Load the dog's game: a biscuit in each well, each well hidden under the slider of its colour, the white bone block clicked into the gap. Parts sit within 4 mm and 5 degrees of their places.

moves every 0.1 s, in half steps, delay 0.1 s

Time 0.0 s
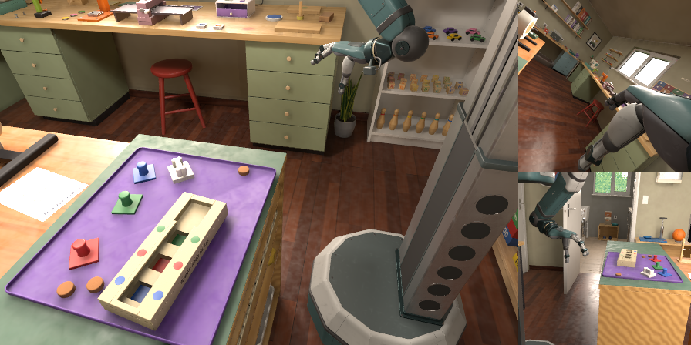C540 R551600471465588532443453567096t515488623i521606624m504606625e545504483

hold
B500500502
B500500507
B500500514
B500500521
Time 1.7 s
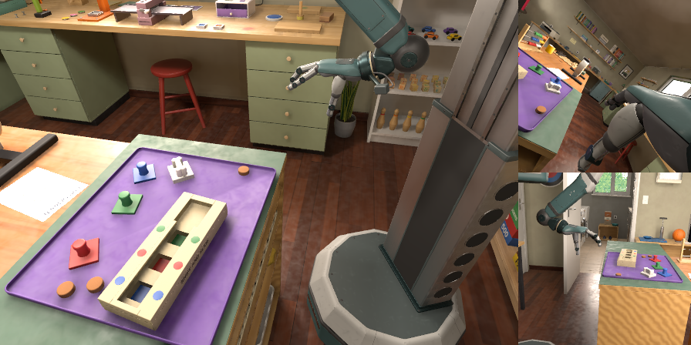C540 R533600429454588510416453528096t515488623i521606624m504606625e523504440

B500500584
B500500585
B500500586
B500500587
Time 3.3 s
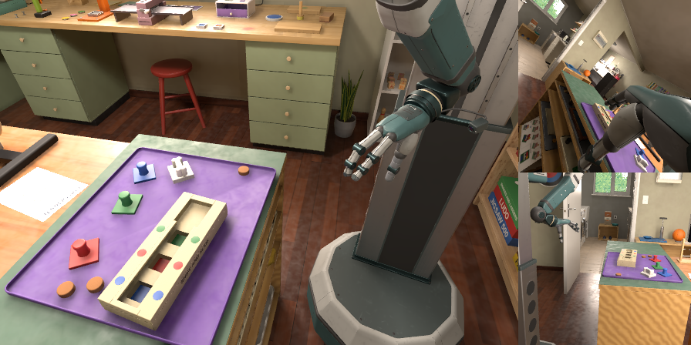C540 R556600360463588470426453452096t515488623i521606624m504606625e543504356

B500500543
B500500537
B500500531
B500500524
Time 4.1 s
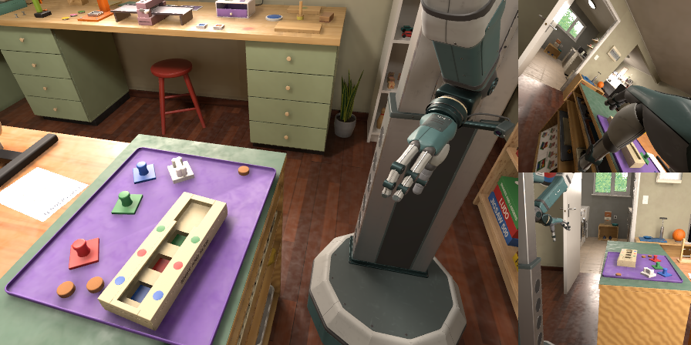C540 R565600352468588465433453442096t515488623i521606624m504606625e553504346

B522500476
B536499460
B548498447
R497502497 B556497439
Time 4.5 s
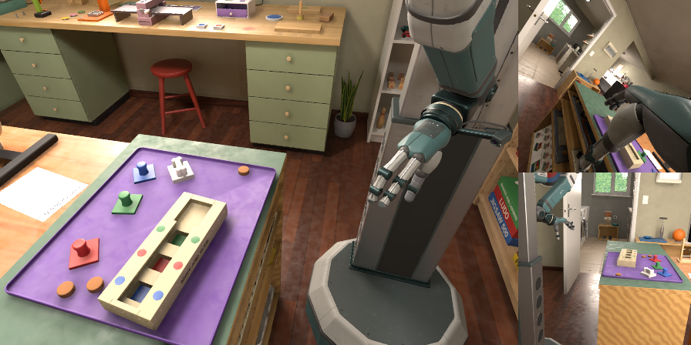C540 R552600343464588469427453451096t515488623i521606624m504606625e542504340

B561496435
B563496434
B560496437
B554497443
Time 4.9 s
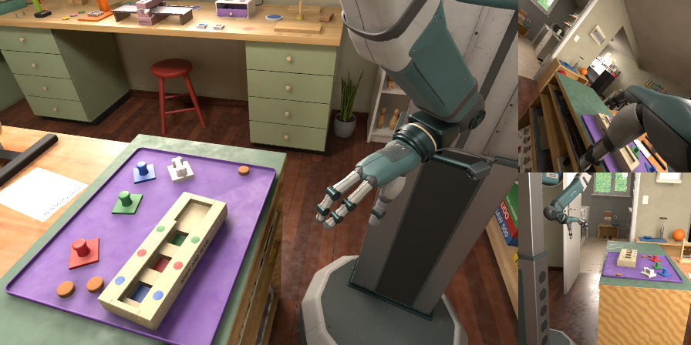C540 R530600332459588477418453466096t515488623i521606624m504606625e519504332

B545498453
B534499466
B520499479
hold
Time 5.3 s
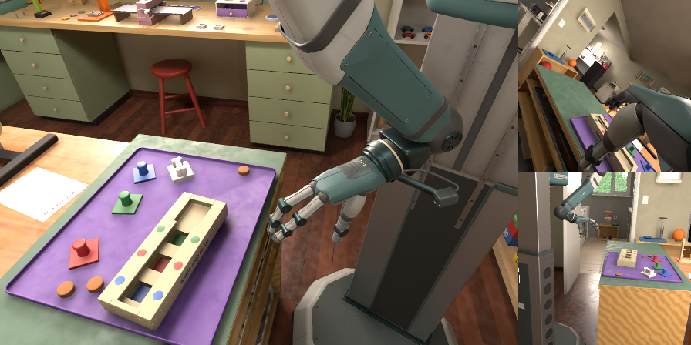C540 R519600328457588481416453473096t515488623i521606624m504606625e506504328

R504498502
hold
hold
hold
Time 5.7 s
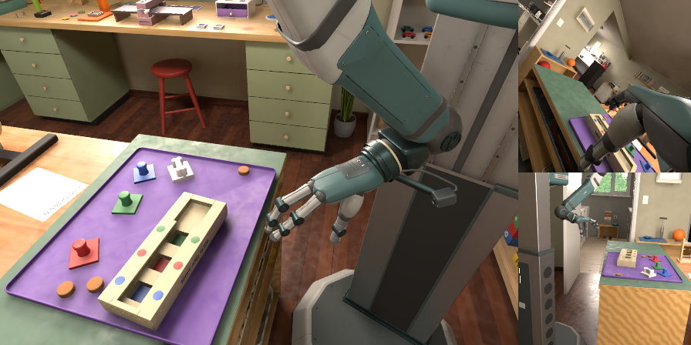C540 R520600329457588480416453473096t515488623i521606624m504606625e506504328

hold
hold
hold
hold
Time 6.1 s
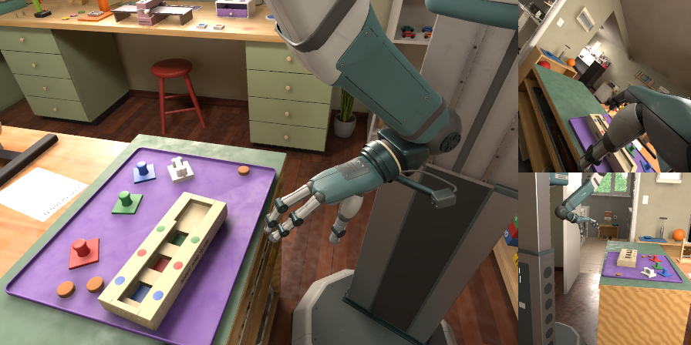C540 R519600329457588480416453473096t515488623i521606624m504606625e506504328

hold
R500508500e500508500
R500522500e500522500
R500538500e500538500
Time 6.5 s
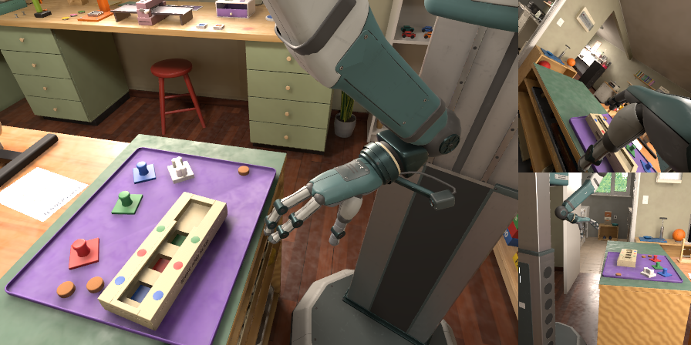C540 R519602329457588480416453473096t515488623i521606624m504606625e506506328

R500548500e500548500
R500552500e501552502
R500546500e500546500
R500534500e499536498
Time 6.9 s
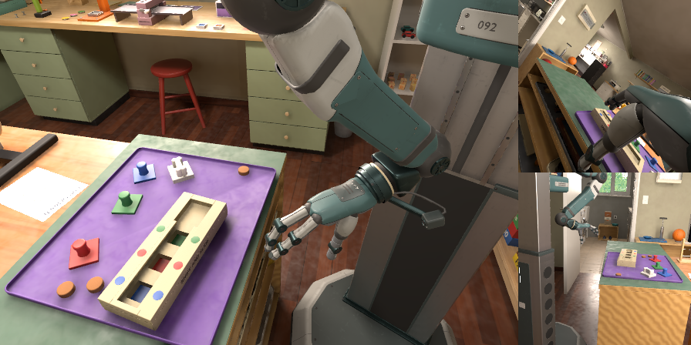C540 R519613329457588480416453473096t515488623i521606624m504606625e506517328

R500518500
hold
R500500500
hold
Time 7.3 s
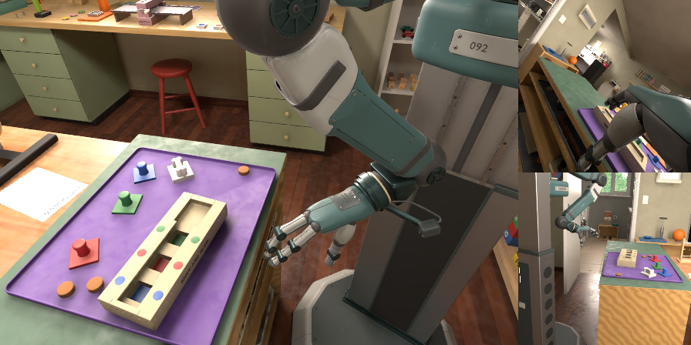C540 R519615329457588480416453473096t515488623i521606624m504606625e506519328

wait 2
Ri498500500m500487500
Ri496500500m500461491
Ri495500500m501444468
Rm502454454
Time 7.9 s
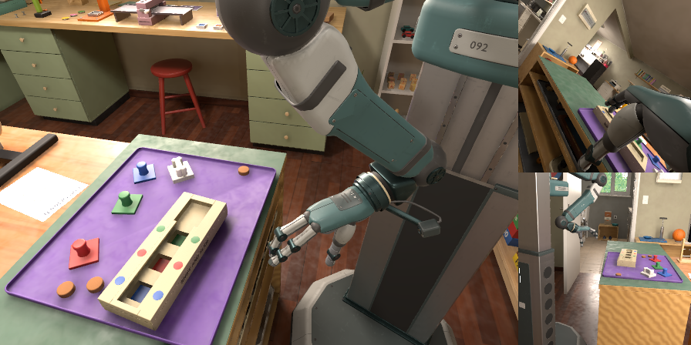C540 R519615329457588480416453473082t515488623i517606624m504566614e506519328

Ri498500500m502478461
hold
Rm500499493
hold
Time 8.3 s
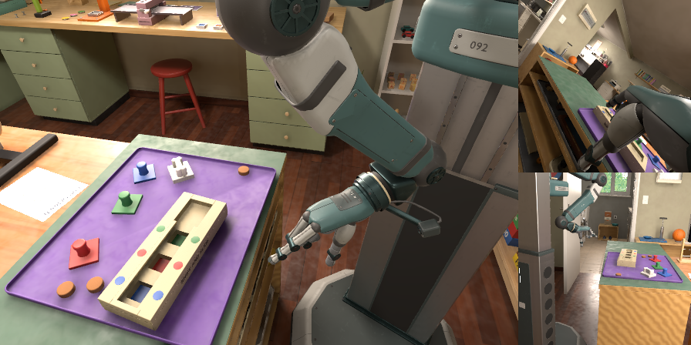C540 R519615329457588480416453473071t515488623i516605624m506544576e506519328

R499500508502504499500t500509501i500491501m500500499
R493500528504512495500t500512501i500489501
R486498551504522489500t500515501i500486501
R478498577505532486500t500512500i500487500
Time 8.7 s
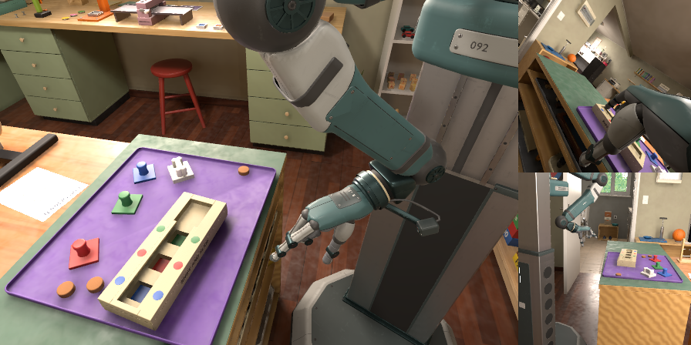C540 R519615333458589484413456477056t515498624i516595625m506544575e504517335

R473498593504540482500t500504500i500495500
R473498603504542479500t501521499i501479499m500500498
R472496608503542478500t500505500i500495500m500500499
R470496612502542476500t501527496i501475496m500500498
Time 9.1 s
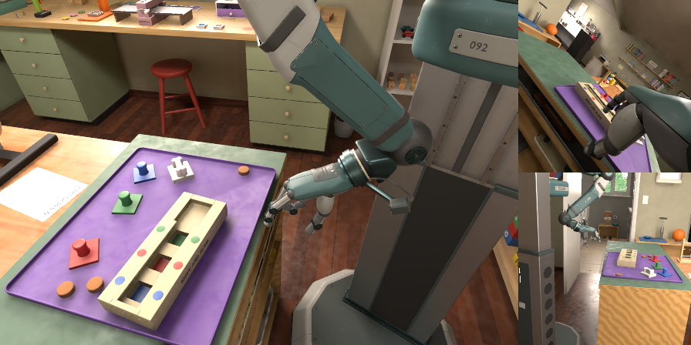C540 R514615352468595497405468502032t516514624i516578625m506544573e499505360

R469498617500540477500t499495500i499507500m500500501
R470498619500538477500
R470496619497536477500
R470496616495532476500t500494500
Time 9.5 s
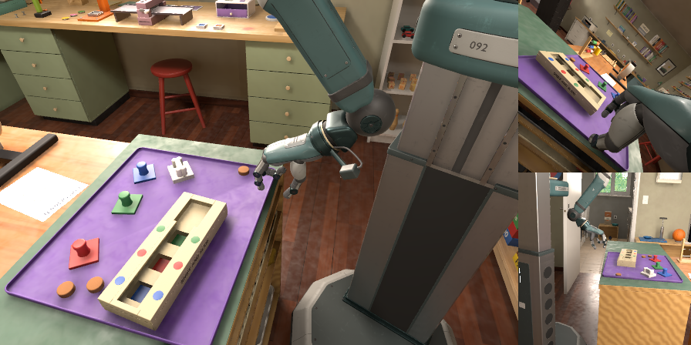C540 R507615379487599503407487533035t515512624i515582625m506544574e504487384

R474498608494528479500
R480498589495522484500
R487498563496514488500
R494498532
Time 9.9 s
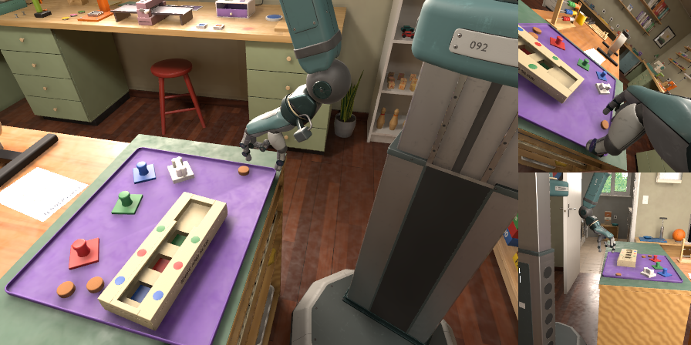C540 R502615396498600500412499547037t515510624i515583625m506544574e512476396

hold
hold
hold
R487500523500504500500
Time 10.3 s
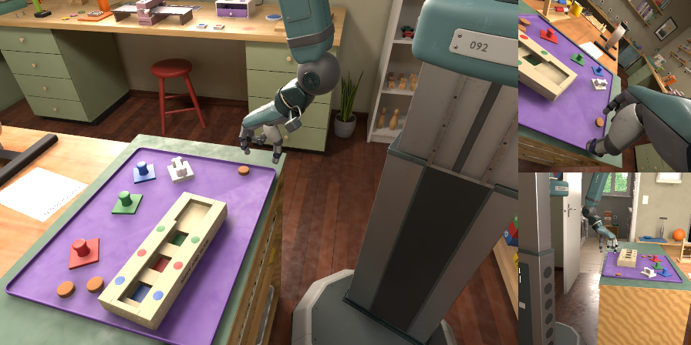C540 R502614399500600500413500549038t515510624i515583625m506544574e513475397

R472504546500508500500
R458516570500510500500
R451532581500512500500
R458560570500510500500
